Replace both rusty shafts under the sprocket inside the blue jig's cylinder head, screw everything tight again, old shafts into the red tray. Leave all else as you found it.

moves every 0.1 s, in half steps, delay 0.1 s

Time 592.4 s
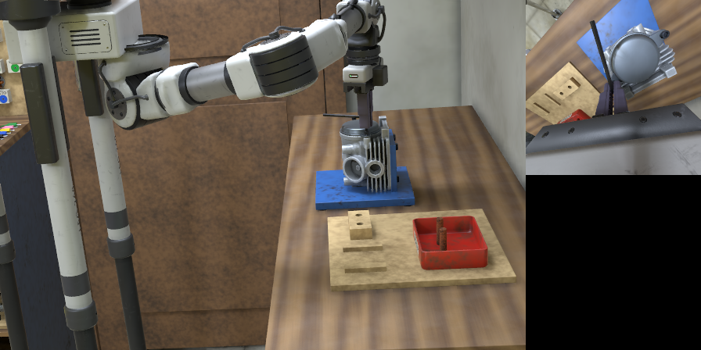C518 R541620678500600500555500584004e501567599

R500502500500618500500e490464506
R500502500500618500500
R500502500500618500500e498496500
R500502500500616500500
R500502500500616500500e502508498
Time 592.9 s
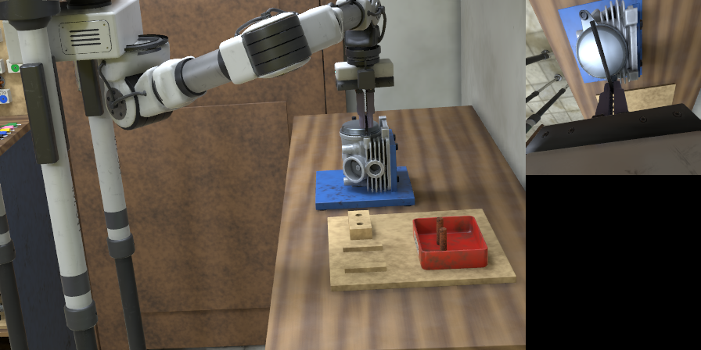C518 R541620678500600500598500478004e499560600

R500502500500618500500
R500502500500618500500e500498500
R500502500502618500500e500504498
R500502498502618500500
R500502498500618500500e502510498
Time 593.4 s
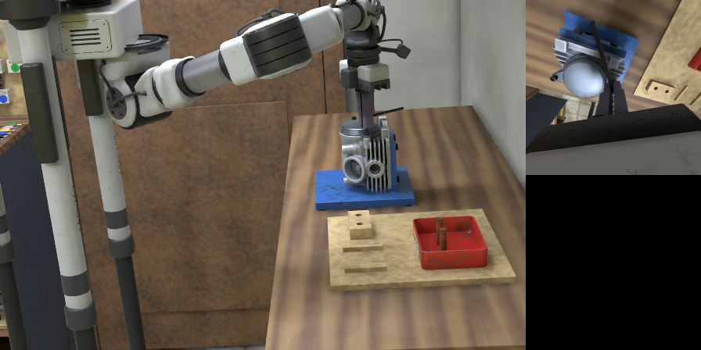C518 R541620678500600500535500406004e499560599

R500502498500618502500
R500502500500618500500e500500500
R500502500500618500500e500500500
R500502500500616500500
R500502498500616500500e500504498
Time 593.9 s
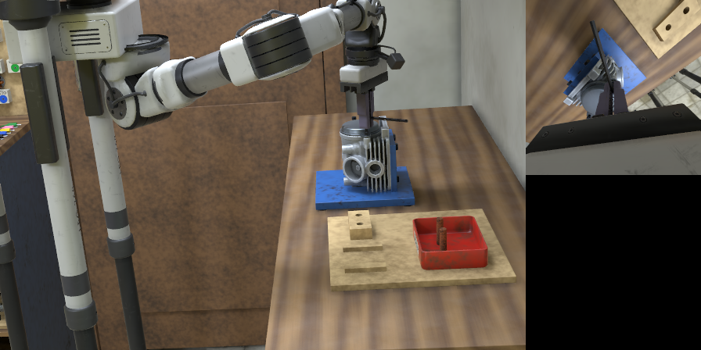C518 R541621678500600500425500434004e499560599

R500500498500610500500
R500494500500570500500
R500488500500518500500
R500490500498454500500
R500496500500406500500
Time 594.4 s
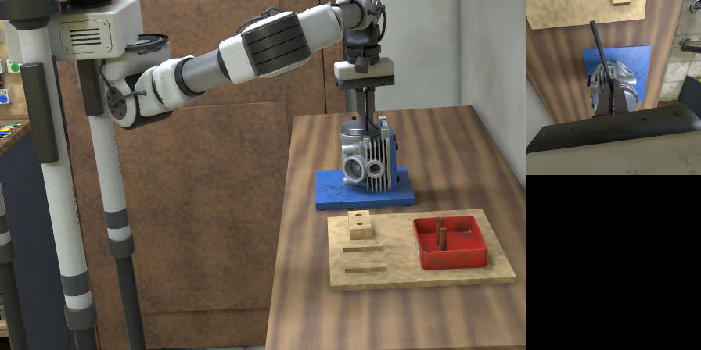C518 R541619678500600501401500490004e498560599

R502500500500386500500e509532496
R500500500500384500500e506520499
R500500500500382500500e504514499
R500500500500382500500
R500500500500382500500e508526500
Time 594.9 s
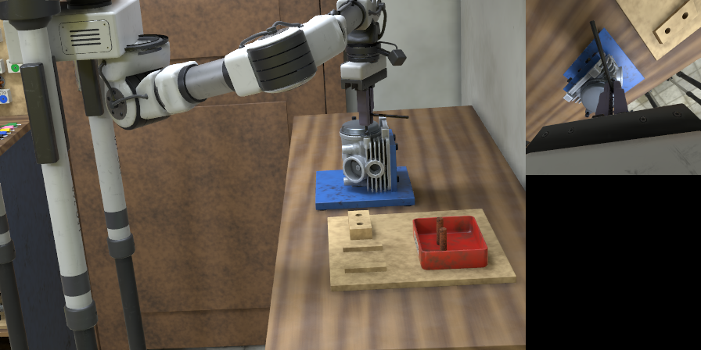C518 R541619678500600500455500411004e501566599

R500500502500382500500
R500500502500384500500e508530500
R500502500500384500500
R500500500500382498500e506524501
R500500500500382500500e502508500
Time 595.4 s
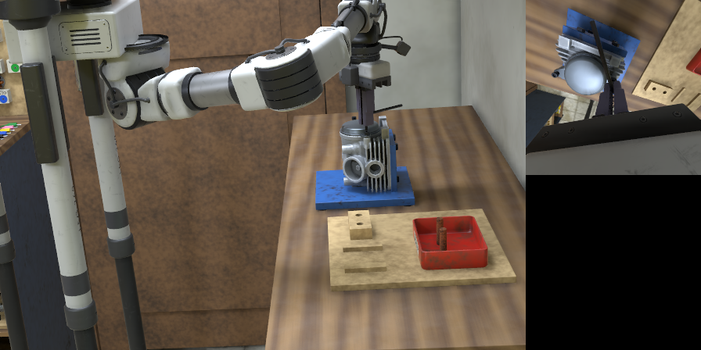C518 R541619678499600501567501426004e503576599

R500500500500382500500e498486502
R500500500500382500500
R500500500500382498500e504516501
R500500500500382500500e500498500
R500500500500382500500e496484499
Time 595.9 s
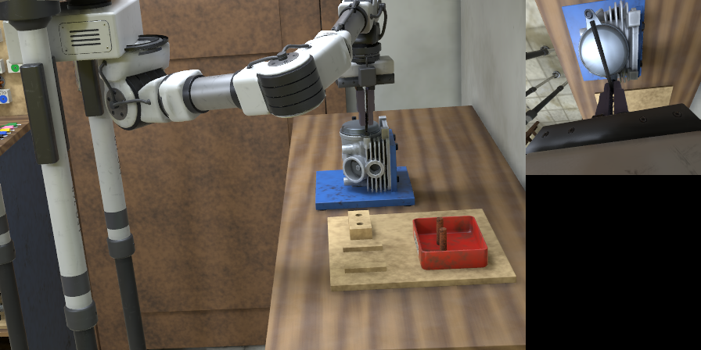C518 R541619678499600500596500527004e503576599

R500500500500384500500
R500500500500382500500e502514498
R500500502500382500500e497488497
R500500500500382498500e496486499
R498498500500382500500
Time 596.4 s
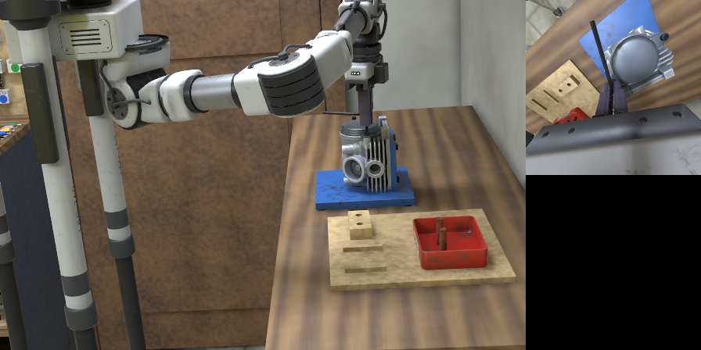C518 R541619679500600500520500598004e503574599

R500500500500382500500e498500498
R502502500502392500500e496486499
R500502500500432500500
R498504500500474500500
R500506500
